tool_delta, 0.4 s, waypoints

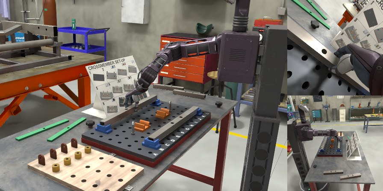R -39 531 1427, 7 100 -5, -84 9 53, 23, tips 13 23 104, 20 59 105, 7 59 106, -8 36 47, -18 35 43. Base. Camera 588, 1 31 95, 100 -3 0

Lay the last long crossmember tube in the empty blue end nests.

R500501508488500500486t503528488i498486496m498485494r500500500l500500500 B500499500
